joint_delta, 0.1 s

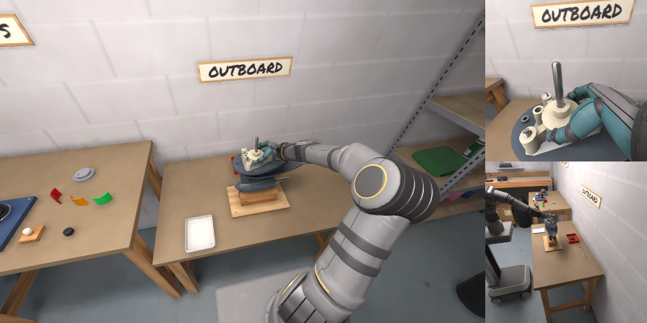R joints 62 32 48 106 57 25 -42, 566 -31 297, 19 71 -68, 97 -26 0, 61, tips 13 4 105, 19 77 105, 4 79 105. Torso joints 540. Base. Head -12 44. Camera 20 141 816, 70 -15 -69, -21 -98 0

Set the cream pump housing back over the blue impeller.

R498499499499499500503490t499503500i499499500m501500500 B500500500 E500500
